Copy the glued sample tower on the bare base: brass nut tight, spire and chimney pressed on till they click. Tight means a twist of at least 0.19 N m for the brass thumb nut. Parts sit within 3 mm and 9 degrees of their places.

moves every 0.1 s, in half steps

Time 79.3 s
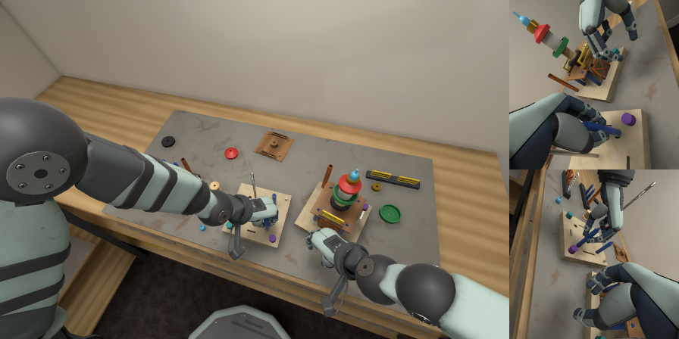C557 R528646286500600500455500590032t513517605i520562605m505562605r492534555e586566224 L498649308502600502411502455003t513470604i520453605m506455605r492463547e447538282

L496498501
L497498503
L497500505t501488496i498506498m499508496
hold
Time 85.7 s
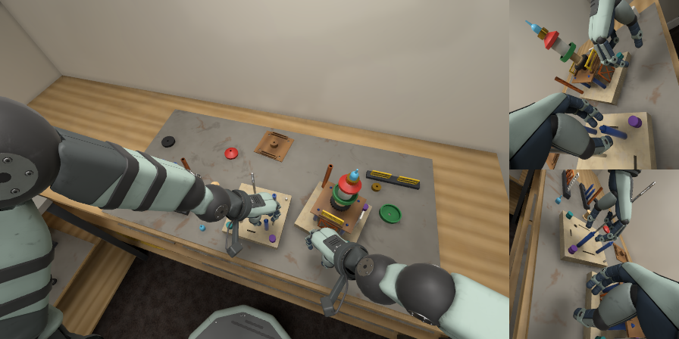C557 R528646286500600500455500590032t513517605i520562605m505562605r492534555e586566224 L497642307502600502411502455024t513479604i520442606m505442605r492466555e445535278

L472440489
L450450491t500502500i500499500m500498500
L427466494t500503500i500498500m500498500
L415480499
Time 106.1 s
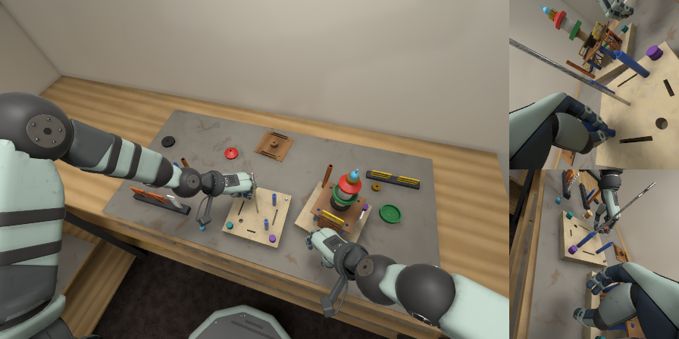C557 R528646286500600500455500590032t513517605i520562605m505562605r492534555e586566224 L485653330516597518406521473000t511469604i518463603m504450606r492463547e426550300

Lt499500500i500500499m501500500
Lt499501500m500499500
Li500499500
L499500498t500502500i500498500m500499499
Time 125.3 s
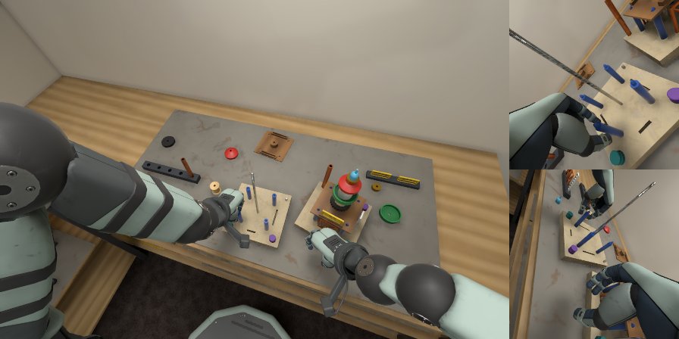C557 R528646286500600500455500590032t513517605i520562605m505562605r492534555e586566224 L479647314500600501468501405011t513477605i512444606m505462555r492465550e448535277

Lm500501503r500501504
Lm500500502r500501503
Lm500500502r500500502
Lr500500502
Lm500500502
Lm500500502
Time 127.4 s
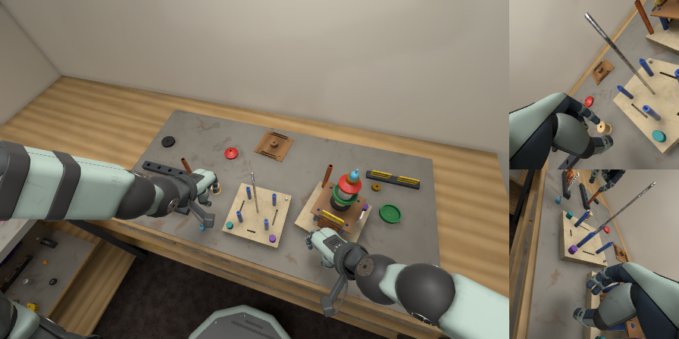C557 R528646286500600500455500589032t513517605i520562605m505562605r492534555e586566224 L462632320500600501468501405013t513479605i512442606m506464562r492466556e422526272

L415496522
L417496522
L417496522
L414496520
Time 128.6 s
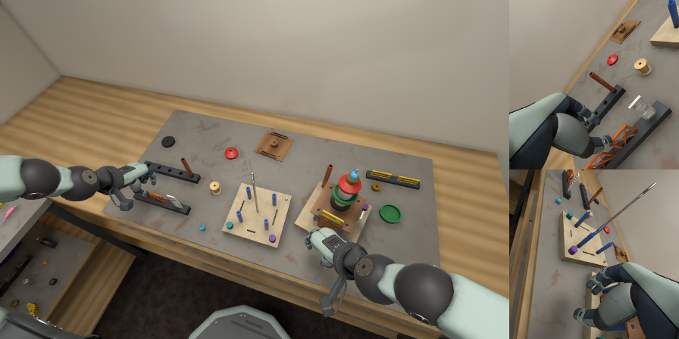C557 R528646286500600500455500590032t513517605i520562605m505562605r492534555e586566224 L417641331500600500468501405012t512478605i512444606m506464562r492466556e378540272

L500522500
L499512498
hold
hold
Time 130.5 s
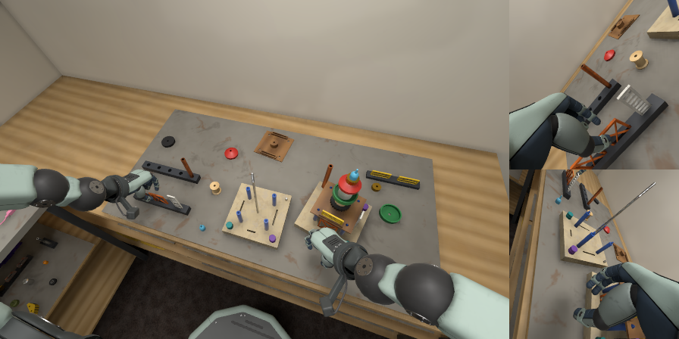C557 R528646286500600500455500590032t513517605i520562605m505562605r492534555e586566224 L417647330501600503469503405010t513476605i512444606m506464562r492466556e375544276

L501510496
L501508498
L500504500
L500502500
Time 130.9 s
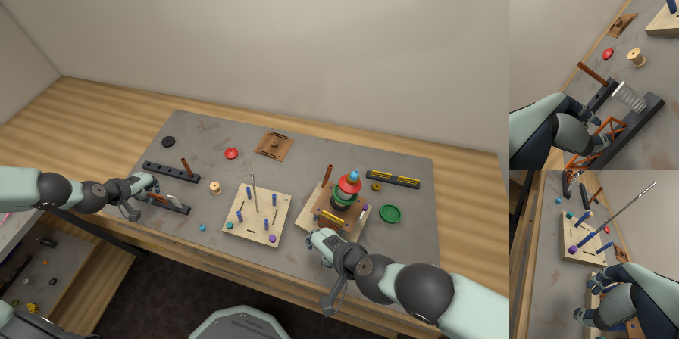C557 R528646286500600500455500590032t513517605i520562605m505562605r492534555e586566224 L417649330501600503469504405008t513475605i513446606m506464562r492466556e375546277

L499500498
hold
hold
L500498500
hold
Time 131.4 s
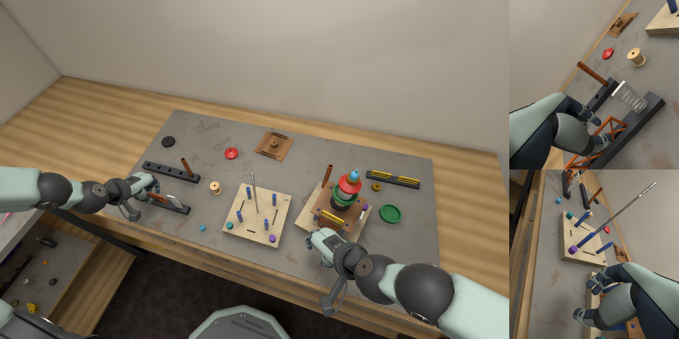C557 R528646286500600500455500590032t513517605i520562605m505562605r492534555e586566224 L417649330501600503469504405008t513475605i513446606m506464562r492466556e375546278

L500498500
hold
Lt500496500i501505500
Lt500495500i501506500
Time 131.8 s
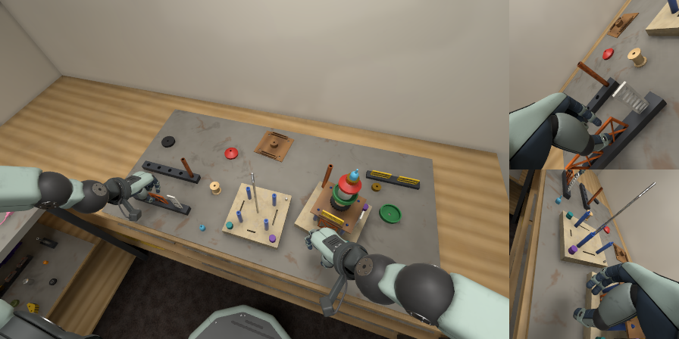C557 R528646286500600500455500590032t513517605i520562605m505562605r492534555e586566224 L417649330501600503469504405005t513474605i513448606m506464562r492466556e375546278

Lt500495500i501507500
Lt500495500i501507500
Lt500495500i501507500
Lt500495500
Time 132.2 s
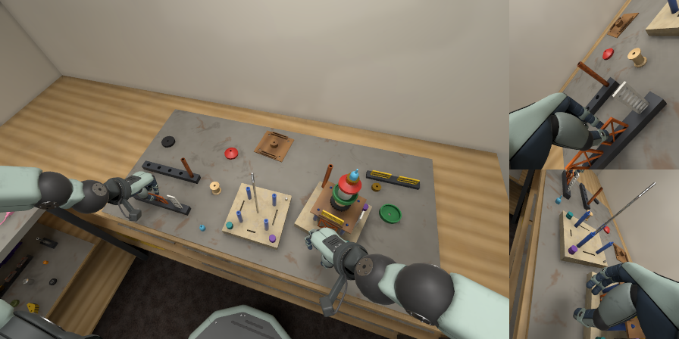C557 R528646286500600500455500590032t513517605i520562605m505562605r492534555e586566224 L417649330501600503469504405000t513469605i514455606m506464562r492466556e375546278

Lt500498499
Lt500494498i501507498m500500499r500500499
Lt500492497i501509497m500500497r500500497
Li501509497
Lt501491497i501509497m500500497
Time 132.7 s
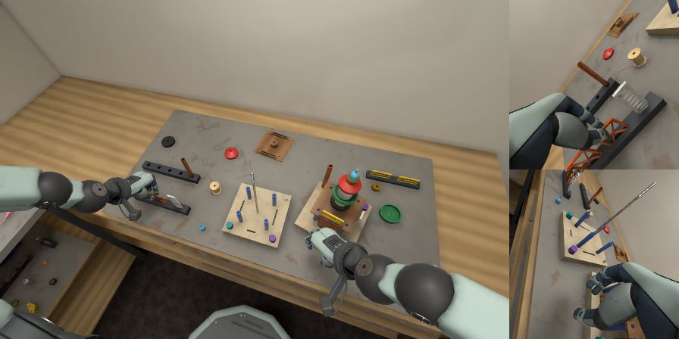C557 R528646286500600500455500590032t513517605i520562605m505562605r492534555e586566224 L417649330501600503469504405000t513468605i514456606m506463559r492466553e375546278

L499498498t501492497m500500497r500500498
L499496498r500500498
L499490498
L501486498m500500498r500500498
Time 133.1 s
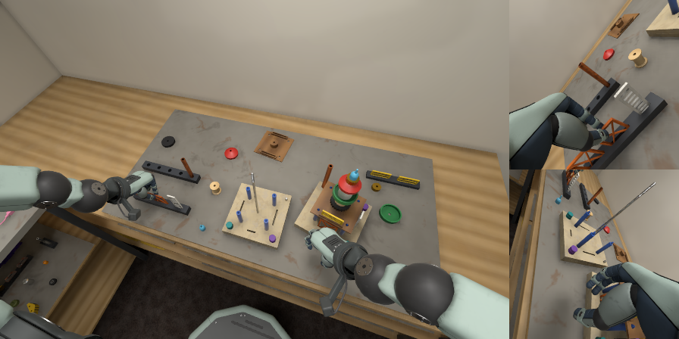C557 R528646286500600500455500590032t513517605i520562605m505562605r492534555e586566224 L417648331501600503469504405000t513469605i514457606m506463557r492466551e375545277

L502482499
L502480499
L499480498i501507497m500499499r500499498
L499480496
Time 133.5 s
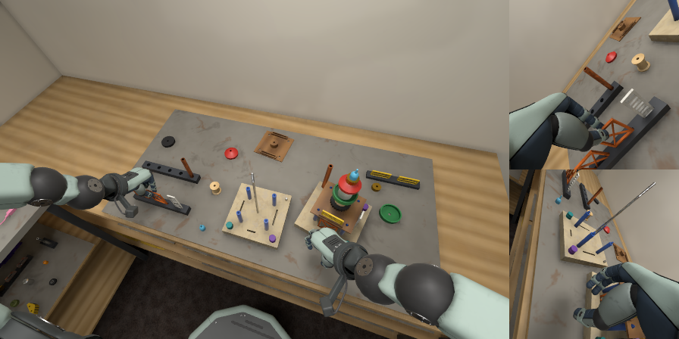C557 R528646286500600500455500590032t513517605i520562605m505562605r492534555e586566224 L417645331501600504469504405000t513469604i514457606m506463555r492465549e376543275

L499482496
L499484498
L499490498
hold
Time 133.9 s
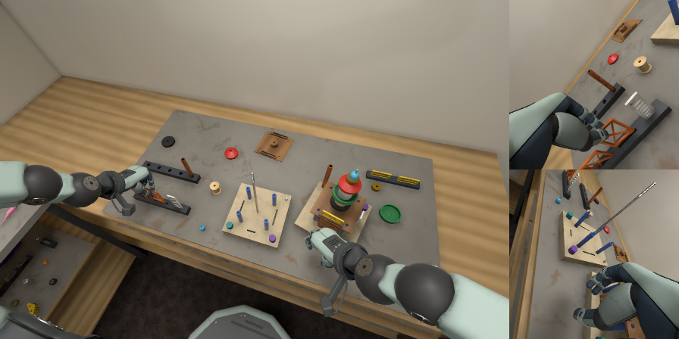C557 R528646286500600500455500590032t513517605i520562605m505562605r492534555e586566224 L417642331501600503469504405000t513468604i514456605m506462554r492465548e376541273

hold
hold
L501482502
L504464505
L511446509e554450478
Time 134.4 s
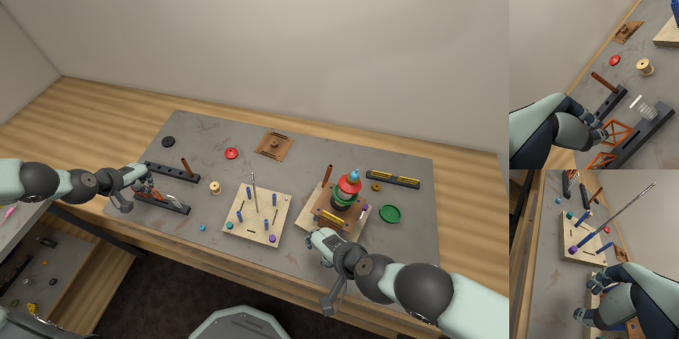C557 R528646287500600500455500590032t513517605i520562605m505562605r492534555e586566224 L417639331501600503469504405000t513468604i514456605m506462554r492465548e378538271

L515438510e596430479
L523444508501510502500e595440482
L529460506500520500500e559468489
L528474504500528500500e522492498
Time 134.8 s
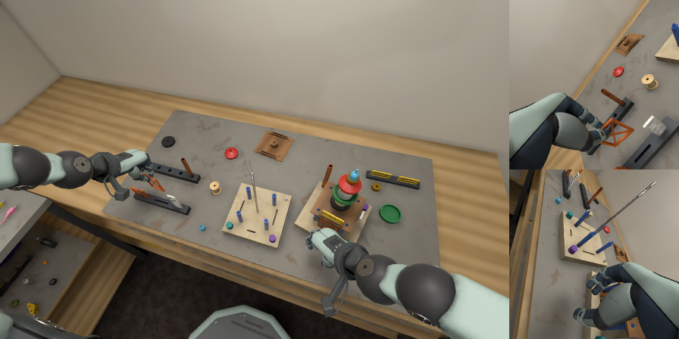C557 R528646286500600500455500590032t513517605i520562605m505562605r492534555e586566224 L422628333501600504463503407000t513468604i514456605m506462554r492465548e394527266

L526484505499534498500e499502504
L530488504501538498500e491508511
L536492502502538499500e492510517
L540492503500538500500
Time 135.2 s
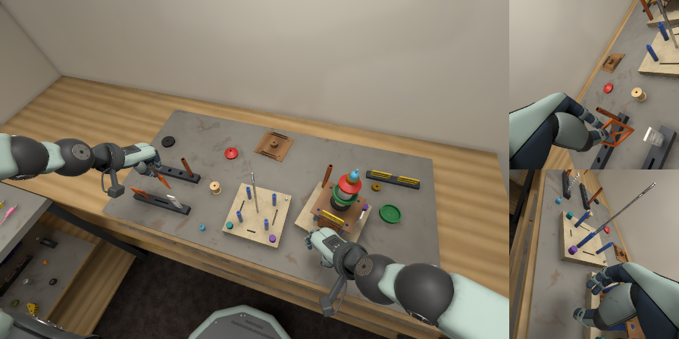C557 R528646286500600500455500590032t513517605i520562605m505562605r492534555e586566224 L429625334502600504440504420000t513468604i514456605m506462554r492465548e393528268

L540492503500538500500
L538496502500538500500
L537498500499538498500
L537502498499538498500
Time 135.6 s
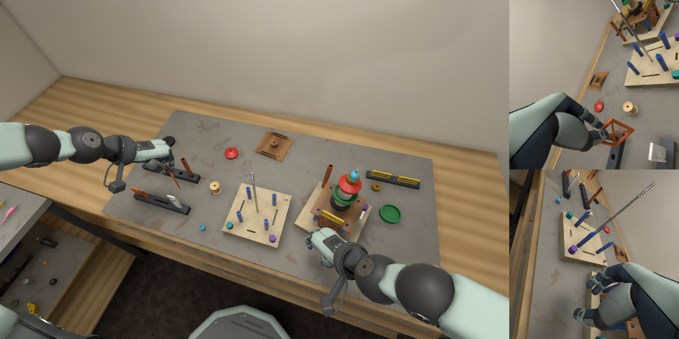C557 R528646286500600500455500590032t513517605i520562605m505562605r492534555e586566224 L437625335503600502421504439000t513468604i514456605m506462554r492465548e394530272

L541504497501538498500
L545506491501536498500
L549506488502536499500
L550510486500538500500
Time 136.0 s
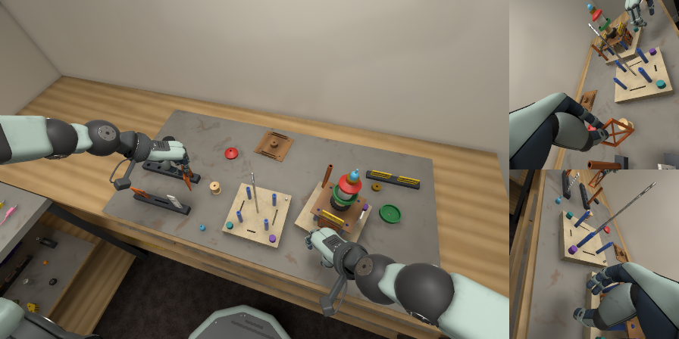C557 R528646286500600500455500590032t513517605i520562605m505562605r492534555e586566224 L447626334504600502407505463000t513468604i514456605m506462554r492465548e396533278

L549512484499538498500
L549512482499536498500
L549512482501536498500
L547512483501538498500
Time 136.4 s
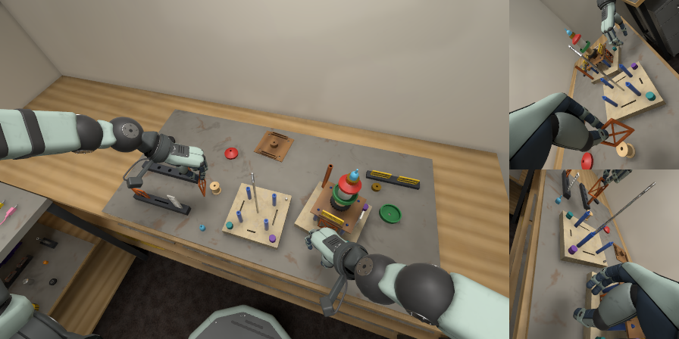C557 R528646286500600500455500590032t513517605i520562605m505562605r492534555e586566224 L457629331506600501401506489000t513468604i514456605m506462554r492465548e402536285

L546514485500538500500
L544516487500538500500
L544518487501534498500
L544520486501526498500
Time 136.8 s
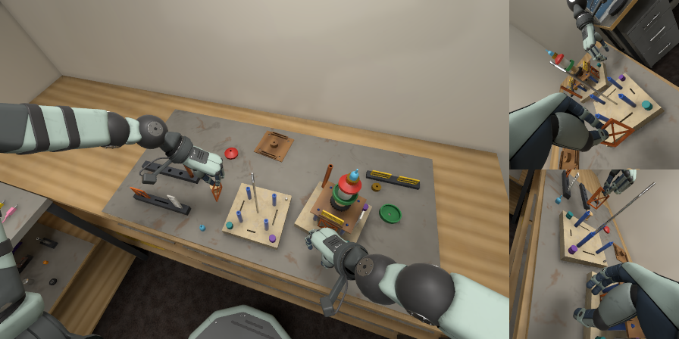C557 R528646286500600500455500590032t513517605i520562605m505562605r492534555e586566224 L467632328506600500401506516000t513468604i514456605m506462554r492465548e409540292

L541520484499518498500t502491498
L539520485
L535518486500502500500
L530520487
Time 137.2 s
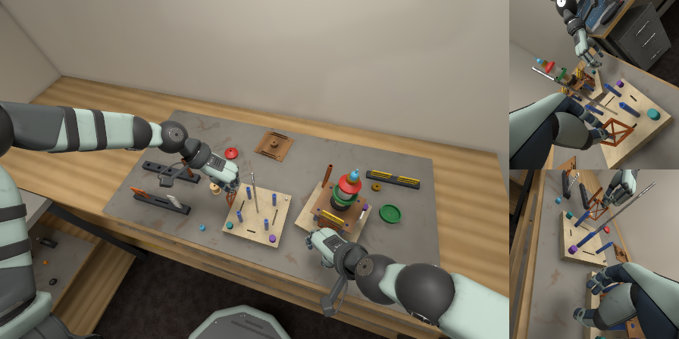C557 R528646286500600500455500590032t513517605i520562605m505562605r492534555e586566224 L476636325507600499403507524000t513468605i514456606m506462554r492465548e415543295

L522524490
L513522494
L505520496
L501514496
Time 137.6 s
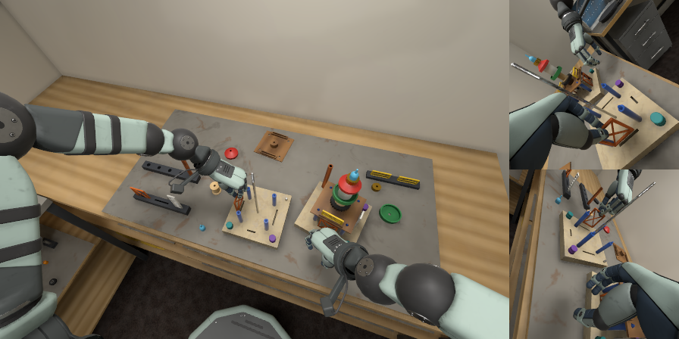C557 R528646286500600500455500590032t513517605i520562605m505562605r492534555e586566224 L479641324506600499403507524000t513467605i514456606m506462554r492465548e419546297

L501510496
hold
hold
L498500499
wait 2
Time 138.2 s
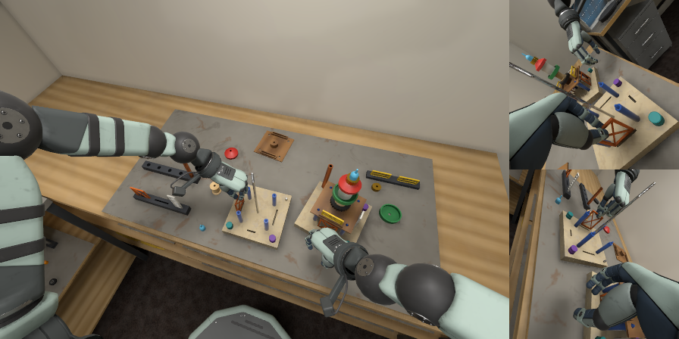C557 R528646286500600500455500590032t513517605i520562605m505562605r492534555e586566224 L480643324507600499403507524000t513467605i514456606m506462554r492465548e419547298

hold
hold
hold
L498498499
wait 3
L499500498
L499502498501502502500
L499504498
L499504498
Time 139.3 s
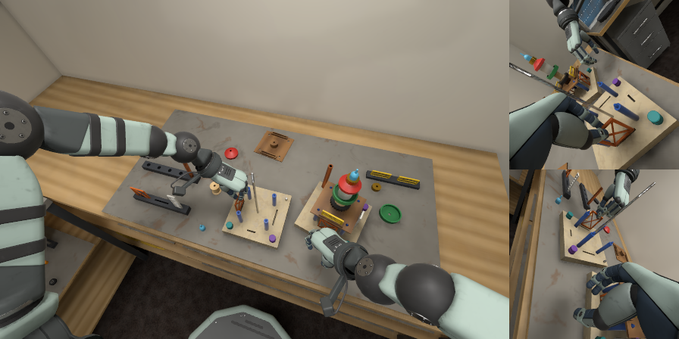C557 R528646286500600500455500590032t513517605i520562605m505562605r492534555e586566224 L480643324506600499403506525000t513467605i514456606m506462554r492465548e420547298

hold
hold
hold
L499500496
L501502496
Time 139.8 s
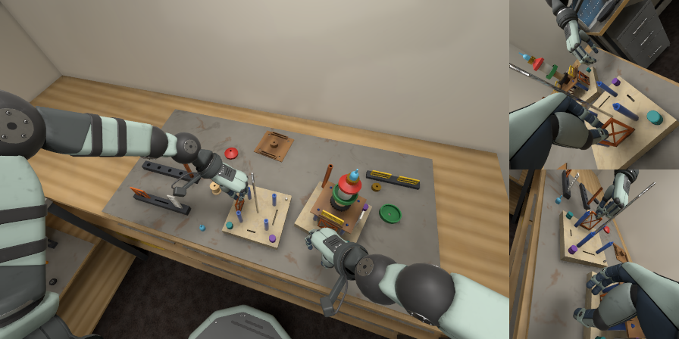C557 R528646286500600500455500590032t513517605i520562605m505562605r492534555e586566224 L480644324506600499403506525000t513467605i514456606m506462554r492465548e420547298

hold
hold
L499500498
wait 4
L498500499
hold
L498500499
L498502499
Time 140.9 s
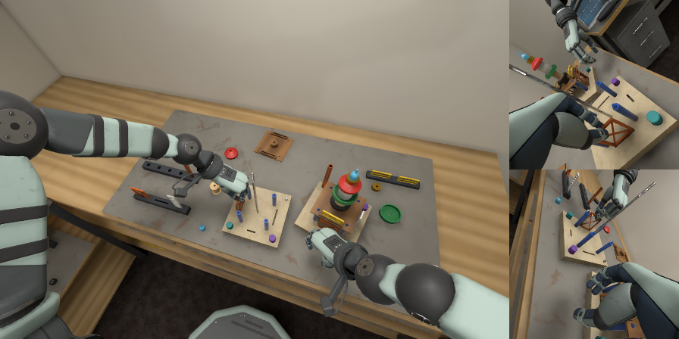C557 R528646286500600500455500590032t513517605i520562605m505562605r492534555e586566224 L480644323506600499403506525000t513467605i514456606m506462554r492465548e420547298

L498504499
hold
L498502501
hold
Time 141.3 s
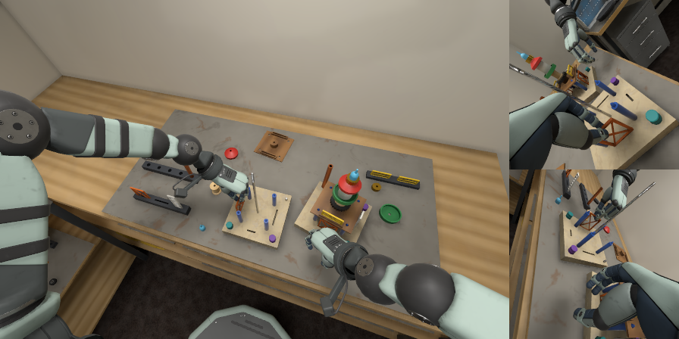C557 R528646286500600500455500590032t513517605i520562605m505562605r492534555e586566224 L480645324506600499403506525000t513467605i514456606m506462554r492465548e421548299

L498500499
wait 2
L498502499
L499504498
L499506498
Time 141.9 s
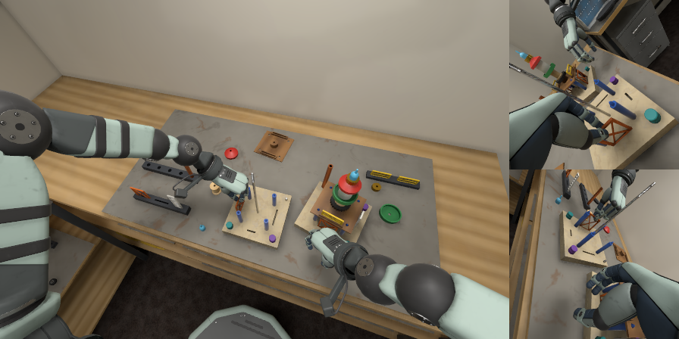C557 R528646286500600500455500590032t513517605i520562605m505562605r492534555e586566224 L480646324506600499403506525000t513467605i514456606m506462554r492465548e421548299

L499506498
hold
Lt501493498i501506499
Lt500498499i500502499
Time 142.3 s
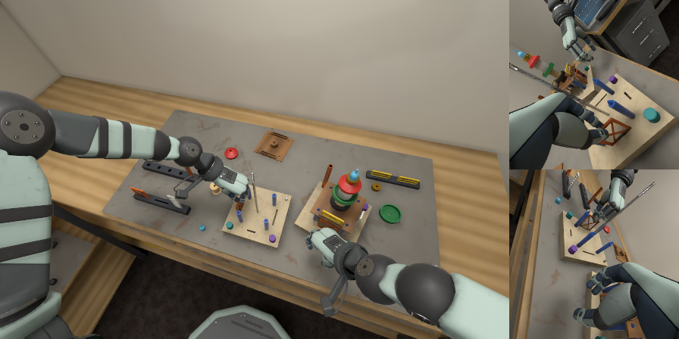C557 R528646286500600500455500590032t513517605i520562605m505562605r492534555e586566224 L480647324506600499403506525000t513467605i514455606m506462554r492465548e421549299

Lt500501500i500500499
Li500500499
Lt500501500i500499500
Lt500501500i500499500
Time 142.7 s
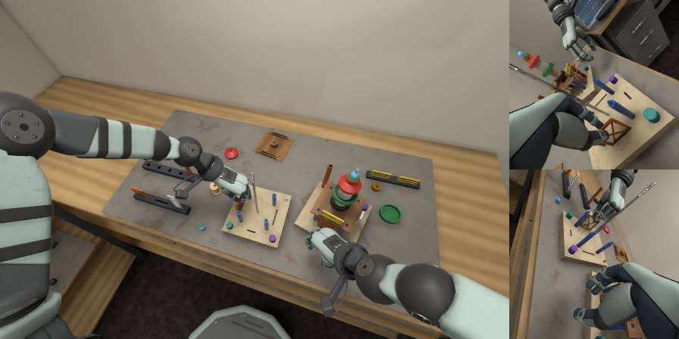C557 R528646286500600500455500590032t513517605i520562605m505562605r492534555e586566224 L480647324506600499403506525000t512469605i514454605m506462555r492465548e421549299

Lt500503500i499497500
Lt500506500i499494500m500500502r500501502
Lt500508500i499491500m500501504r500501504
Lt500506500m500500504r500501505
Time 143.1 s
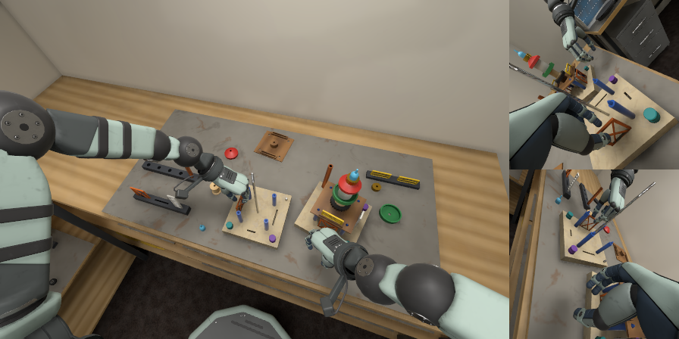C557 R528646286500600500455500590032t513517605i520562605m505562605r492534555e586566224 L480647324506600499403506525008t512475605i513447605m506463557r492466551e421549299

Lm500499503r500500505
Lm500500502
Lr500500502
Lm499500502
hold
Lm500500502
